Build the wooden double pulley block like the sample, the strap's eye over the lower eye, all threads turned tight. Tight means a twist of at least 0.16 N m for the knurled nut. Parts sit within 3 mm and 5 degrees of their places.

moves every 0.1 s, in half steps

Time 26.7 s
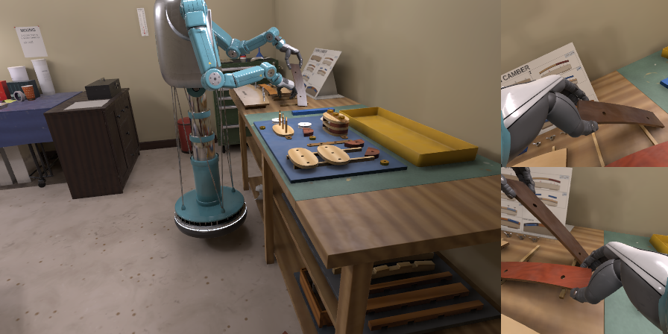C525 R543584666499582558600500502041t515518624i521577625m504573625e454551606 L561551710511594469403503475039t513481624i521423626m504432624e472527761

L513442426520502504500
L513446420517502504500
L514452417517502504500
L512458413518500503500t505473493i499524494m500503499e547438426
L513464410518500503500e546420431
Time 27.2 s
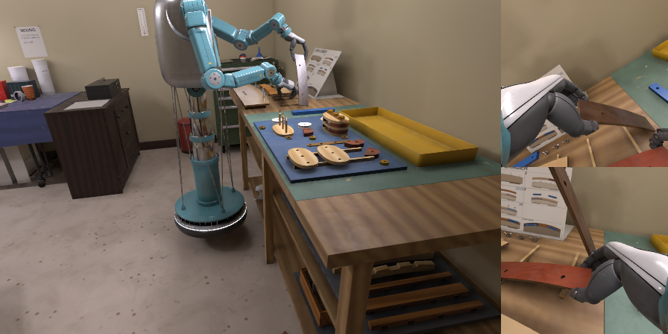C525 R543584666499582558600500502041t515518624i521577625m504573625e454551606 L564538688507599486403503477038t515481624i521422626m504434623e486514742

L514470412518502503500e540412427
L514478415517502504500e528412416
L513486420515500503500e513420407
L509490437513500502500e499438416
L506494455508500501500e494454434
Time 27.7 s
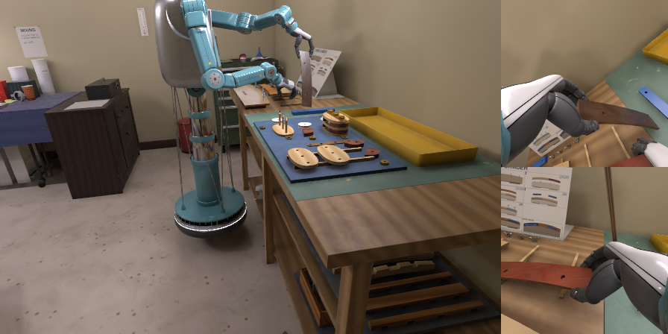C525 R543584666499582558600500502041t515518624i521577625m504573625e454551606 L567534670503600499403503478038t515481624i521422626m504435623e492493719

L505498478
hold
Rt505528492
hold
L498496501
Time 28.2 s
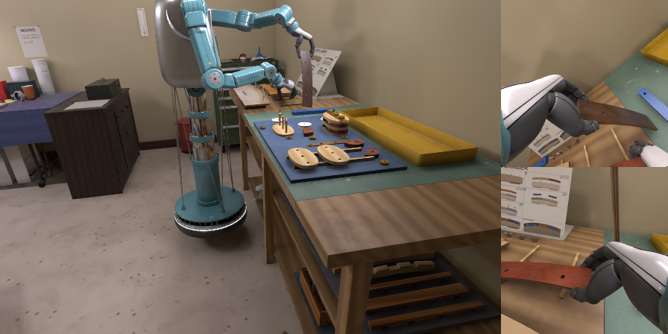C525 R543584666499582558600500502041t516518624i521577625m504573625e454551606 L568534667504600501403504478038t515481624i521422626m504435623e491490715

L496484511
L495470522501500502500e513478531
L493456535504500502500e516462547
L489448549506500500500e518458561
L483456570504500502500e516474581
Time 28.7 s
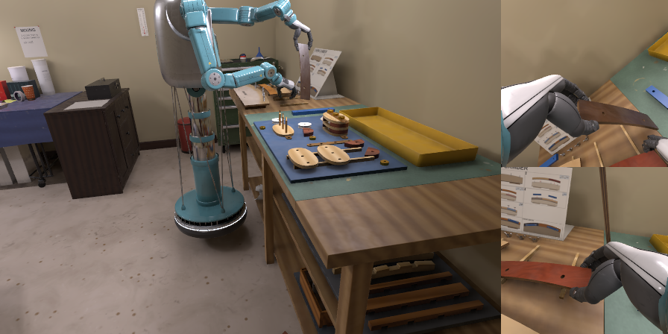C525 R543584666499582558600500502041t516518624i521577625m504573625e454551606 L566525674503600503403504478038t515481624i521422626m504435623e494484725

L480470588505500503500e510486594
L478484600505500503500e504498600
L476492605504500502500e495504605
Rt502528493 L475496606504500502500e488504603
R498496501499500498500 L476496607504500502500
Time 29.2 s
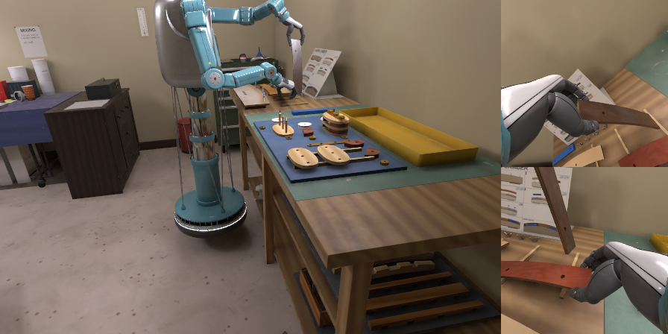C525 R543584666499582558600500502041t516518624i521577625m504573625e454550606 L559521703502600508402504478038t515481624i521422626m504435623e494483752

R500482506496500498500 L472498608504500502500
R498464513492500499500e513496500 L469500608504498502500
R498444523487500498500e524492498 L466500608504498502500
R496432529482498497500t503531491i499477494e532492507 L466498608504500502500
R494424536482498497500t504534489i499474493m501493498e546490511 L467500610
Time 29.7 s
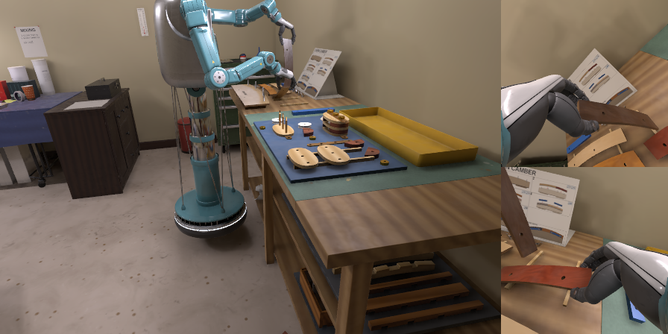C525 R542572671500588548600498503041t515518624i521577625m504572625e458550607 L550520732502599512403504478038t515481624i521422626m504435623e484484778

R494424542482498497500t505538487i499472492m500492498e556486516 L467500610503500503500
R493426548479498497500t506539486i499471492e567478519 L466500608504500502500
R493428553479498497500e576470522 L468500607504500502500
R493432559480500498500t506537487m501497499e583462526 L466500608504500502500
R491438563480498498500t506535489i498472493e585454535 L466500608
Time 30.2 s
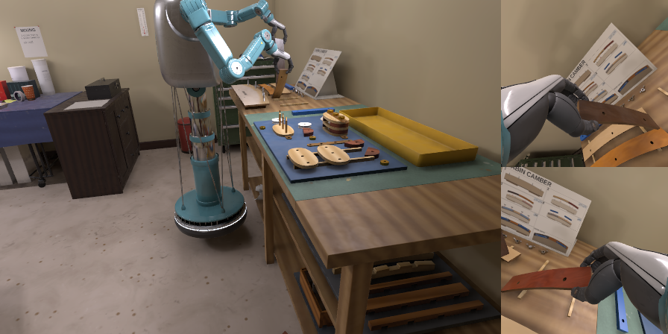C525 R540553684503595531600496504037t514520624i522579626m504568624e476543613 L541520761500599515402504478038t515481624i521422626m504435623e466484797

R490442569480498498500t506533489i498473493m501500500e582448543 L468500607503498500500
R490446572480498498500t506531491i498475494m500501501e578440554 L468500601504498502500
R490452574479498497500t506529491i499475494m500501500e567438566 L473498589
R491458576476498497500t505528492i499474494e549442585 L479498574
R490462577473500497500i499473494e535438594 L483500554503500500500
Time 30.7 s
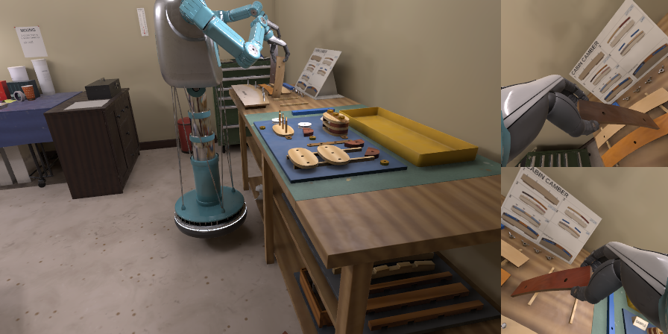C525 R538540703505599511600494506038t515521624i521580626m504569624e494528629 L534520785500599517403503478038t515481624i521422626m504435623e448482808

R489462570471500496500i499472493e534426586 L487500540
R494454542476500497500t505529491e537422555 L494500521
R499446511483500499500e539426524
R502440493487500500500t505530490i499471492m500499500e538428504
R501442489490500501500t505531490i499470492e533430498
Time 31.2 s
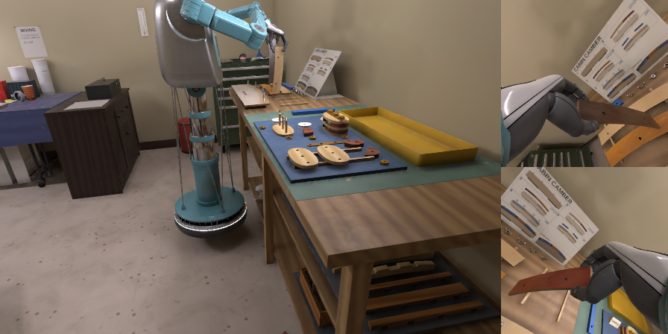C525 R537527709507599492600493507038t515521624i521579626m504569624e504508642 L533520789500598518403504478038t515481624i521422626m504435623e444482809

R502450490492500499500t505532490e526438496
R502462493494500500500i498470492e517452496 L498500501
R500480494t505531490e509474498
Ri498471493 Lt503474494
hold
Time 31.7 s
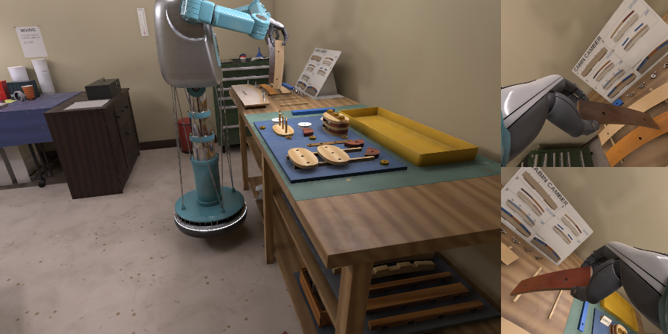C525 R537520707508599488600493507038t515521624i520580626m504568624e508498642 L533520789500598518403504478038t515481624i521422626m504435623e444482809

hold
R500482503500496500500e507480496 L500482500500506500500
R500462500500490500500e515458490 L499462498500510500500
R500444494499482498500e520440477 L498442494500516500500
R498438489499474498500e521432463 L497436487500524500500
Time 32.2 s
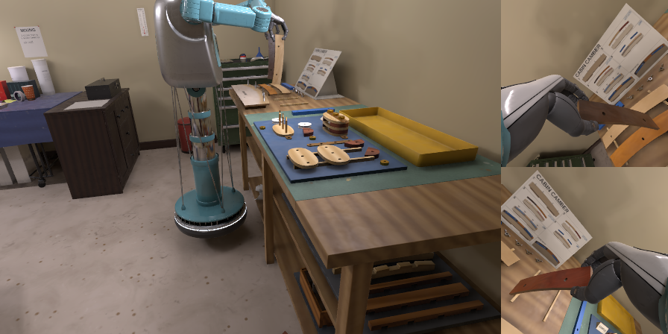C525 R537514707509599489599493514038t515521624i520580626m504568624e511490639 L532514788501598518401503485038t515481624i521422626m504435623e444480809

R496446474497464497500e522434439 L493446467503536497500
R493462458496456495500m501501500e518458419 L489462444505546493500
R491480447495452494500 L484480426505552493500
R492492444493450492500 L485492421503552492500
R493500443495450491500 L483500422503552492500
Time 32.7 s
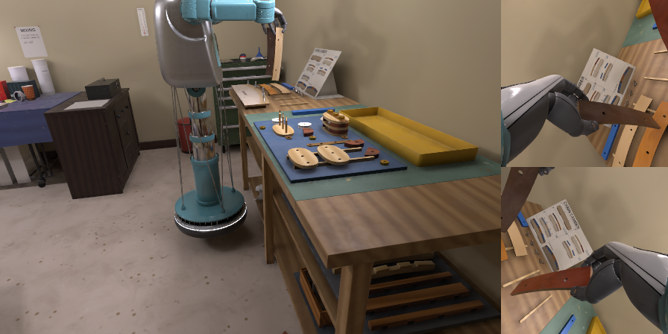C525 R536505695520597490582489556038t516521624i520580626m505569624e514482619 L530505771515597519405509531038t514481624i521422626m504435623e442478810

R493500443498450491500i500470492m500499500 L483502422503552492500
R492500441498450491500 L483500422502550490500
R493502440498450491500 L483500422501550492500
R493502440499450490500 L483502422501552492500
R493502440499450490500 L483502422498552491500e510500497
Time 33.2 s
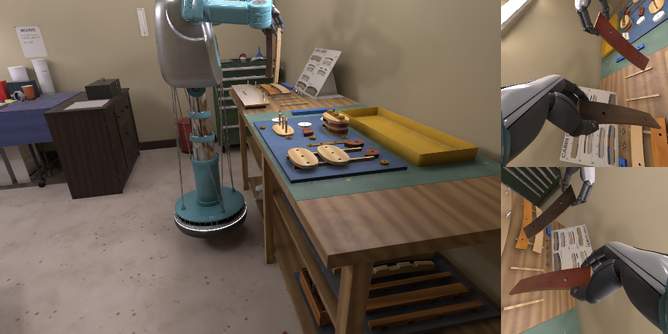C525 R534505679532595501547483587038t516521624i520580626m504569624e509487592 L526505750531595510431515571038t514481624i521422626m504435623e443480810

R493500440499450490500 L485500424497552490500
R493500440501450492500 L485500424497552490500
R493502440503452492500t503531490m500501500 L486502428498548491500
R495502441503452492500 L489500435496544493500
R497500450503458492500 L490500448496536495500t505474494
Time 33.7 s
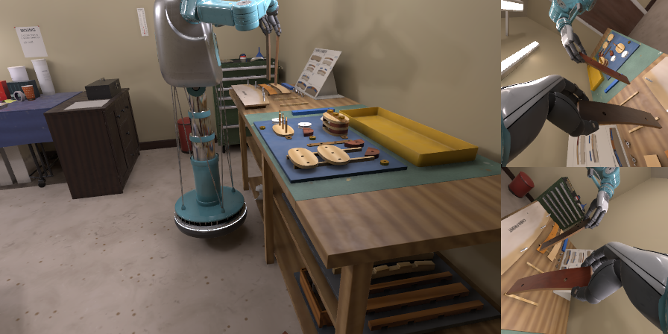C525 R533505666535592517507480598038t514521624i520580626m504569624e495488569 L523505732538592493466521592038t514481624i521422626m504435623e449482807

R499500462503468495500 L493500464497526497500
R499500480502482496500 L496500483499514498500
R498500494 L498500494
L500500500
R500500500
